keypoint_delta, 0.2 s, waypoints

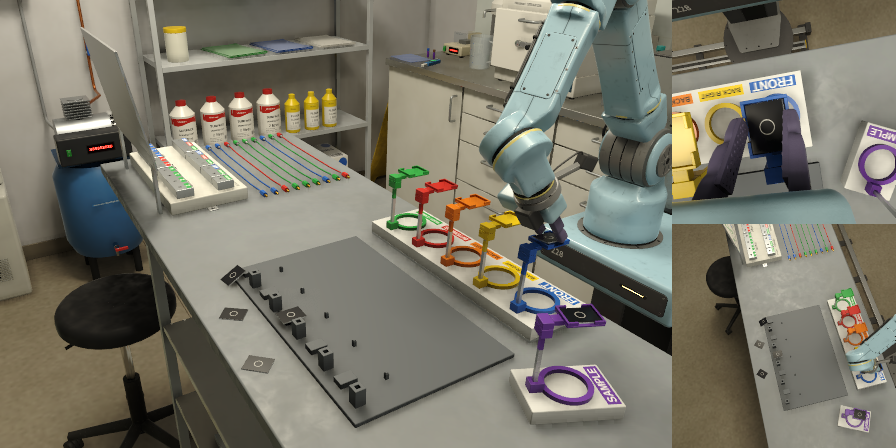R 355 440 858, 52 83 21, 51 -10 -85, 33. Base. Camera 612, 0 44 90, 100 1 0

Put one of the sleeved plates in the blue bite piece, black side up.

R500500500492502512508499487
